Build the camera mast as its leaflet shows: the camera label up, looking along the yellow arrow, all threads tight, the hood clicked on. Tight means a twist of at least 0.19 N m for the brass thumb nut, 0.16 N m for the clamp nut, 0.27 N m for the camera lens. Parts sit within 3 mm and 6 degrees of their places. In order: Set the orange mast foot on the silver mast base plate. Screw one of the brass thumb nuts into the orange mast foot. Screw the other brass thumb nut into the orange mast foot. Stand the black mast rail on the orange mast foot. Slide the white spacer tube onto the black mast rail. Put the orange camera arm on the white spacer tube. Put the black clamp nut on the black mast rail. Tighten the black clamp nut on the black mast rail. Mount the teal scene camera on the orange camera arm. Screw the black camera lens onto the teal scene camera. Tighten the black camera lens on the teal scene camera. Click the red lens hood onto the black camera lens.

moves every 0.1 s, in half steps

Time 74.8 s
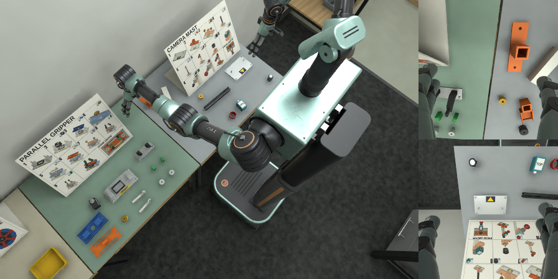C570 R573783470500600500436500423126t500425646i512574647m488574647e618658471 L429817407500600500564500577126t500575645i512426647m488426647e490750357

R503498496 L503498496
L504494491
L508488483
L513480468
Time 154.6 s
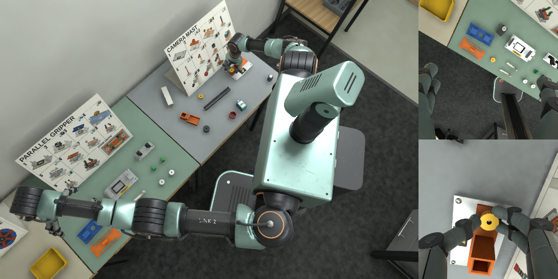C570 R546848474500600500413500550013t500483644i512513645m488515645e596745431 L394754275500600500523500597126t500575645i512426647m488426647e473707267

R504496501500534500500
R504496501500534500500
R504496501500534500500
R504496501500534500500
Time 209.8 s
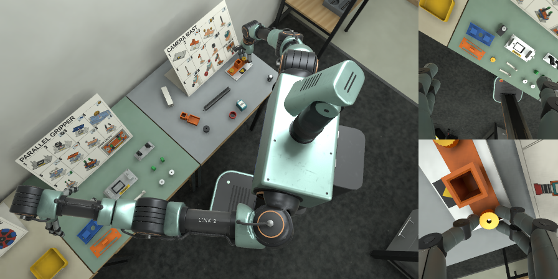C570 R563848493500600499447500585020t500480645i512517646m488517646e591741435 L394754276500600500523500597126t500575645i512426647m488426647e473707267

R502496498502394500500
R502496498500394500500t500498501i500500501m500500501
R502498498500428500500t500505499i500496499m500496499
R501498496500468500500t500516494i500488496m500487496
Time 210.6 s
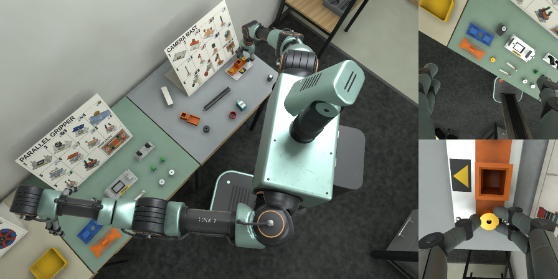C570 R563848493500600500427500568014t500483644i512514645m488515646e591741435 L394754276500600500523500597126t500575645i512426647m488426647e473707267

R500496498500604500500i500484494
R500496498500604500500t500519492i500486494m500485494
R500496498500576500500t500509497i500494498m500493498
Rt500499500i500501500m500501500
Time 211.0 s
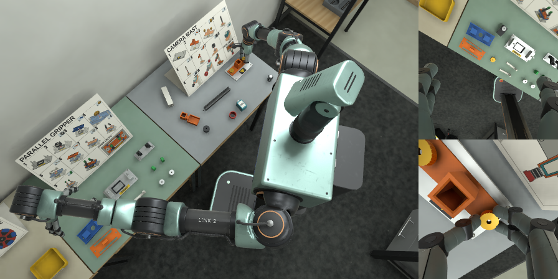C570 R563848493500600500488500599015t500483644i512514646m488515646e590741435 L394754276500600500523500597126t500575645i512426647m488426647e473707267

R503496496500476500500t500498500i500502500m500502500
R503496496500426500500
R503496496500400500500
R502498498500394500500
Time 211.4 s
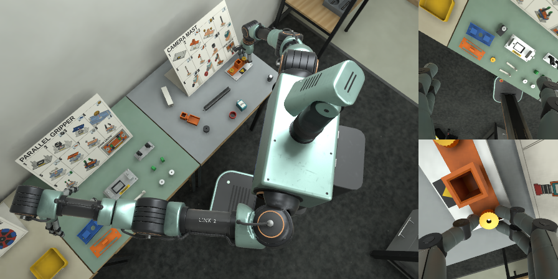C570 R563847493500600500447500585020t500480645i512517646m488517646e591741435 L394754276500600500523500597126t500575645i512426647m488426647e473707267

R502498498500396500500
R502498498500396500500t500498501i500502501m500500501
R502496498502426502500t500501500i500500501
R501496496500468502500t500512496i500491497m500491497
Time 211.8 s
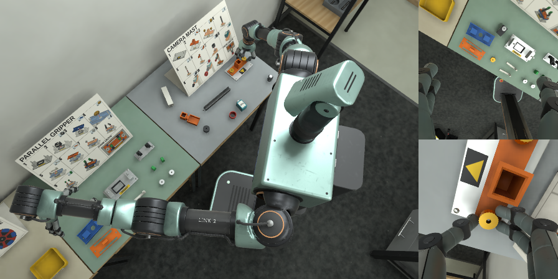C570 R563848493500600500405500530021t500479645i512518647m488517647e591741435 L394754276500600500523500597126t500575645i512426647m488426647e473707267

R503496496500492500500t500524490i500482493m500482493
R500498498t500527486i500478490m500478490
Rt500525487
R500496498t500526487m500479491
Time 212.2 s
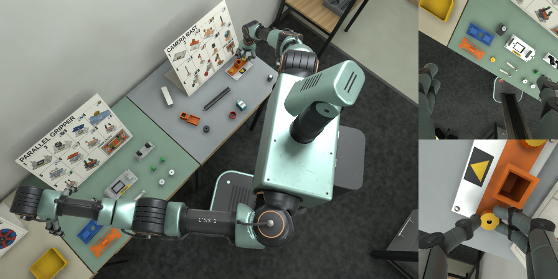C570 R563848493500600500404500527014t500483644i512514645m488515646e590741435 L394754276500600500523500597126t500575645i512426647m488426647e473708267

Rt500525487i500481492
Rt500519491i500486494m500484493
Rt500518492i500487495m500484494
R500496498500506500500t500523489i500483493m500481492
R500496498500526500500t500520491i500485494m500483493
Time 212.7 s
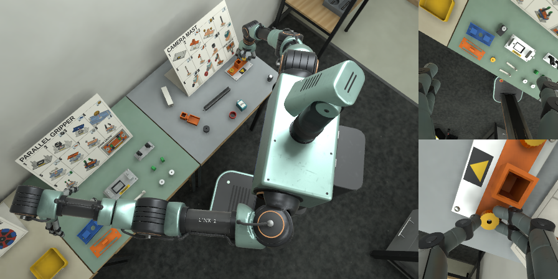C570 R563848493500600500404500529014t500483644i512514645m488515646e591741435 L394754276500600500523500597126t500575645i512426647m488426647e473707267

R500496498500542500500t500519492i500486495m500484494
R500496500500540500500t500521490i500484494m500482493
R502496500500534500500t500519492i500487495m500484494
R502496500500534500500t500521490i500486494m500484493
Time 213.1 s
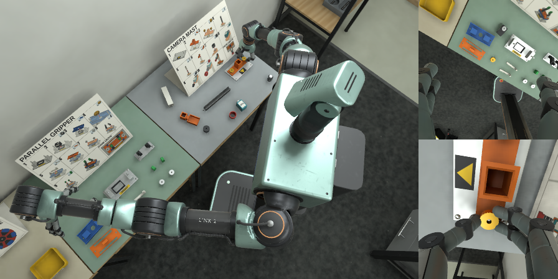C570 R563848493500600499416500555014t500483644i512514646m488514646e590741435 L394754276500600500523500597126t500575645i512426647m488426647e473707267

R504496501500534500500t500523489i500483493m500481492
R504498501502532500500t500526487i500481492m500479491
R504496499502532498500t500526486m500479490
R504496499500532498500
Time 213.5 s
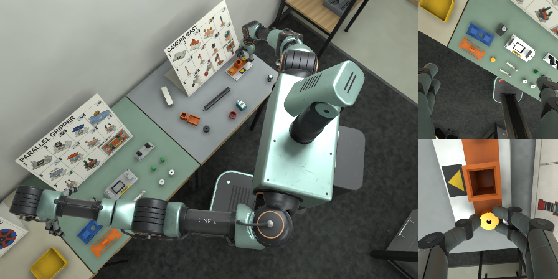C570 R563848493500600500433500574014t500483644i512514646m488514646e591741435 L394754275500600500523500597126t500575645i512426647m488426647e473707267

R504498499500532500500
R502496498500534500500
R504496499500534500500
R504496499500532500500
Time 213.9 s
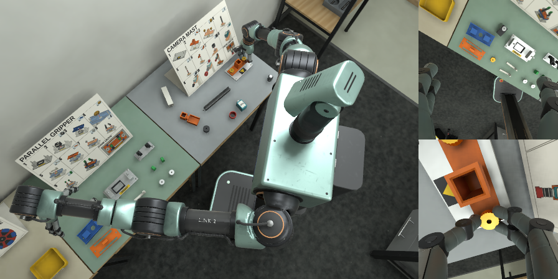C570 R563848493500600500454500589014t500483644i512514646m488514646e591741435 L394754276500600500523500597126t500575645i512426647m488426647e473708267

R504496499500532500500
R504496499500532500500
R504496499500534500500
R504496499500534500500
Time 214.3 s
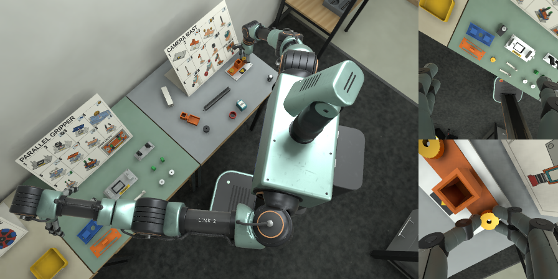C570 R563848493499600500477500597014t500483644i512513646m488514646e591741435 L394754276500600500523500597126t500575645i512426647m488426647e473708267

R504496499500530500500
hold
R505496497500504498500
hold
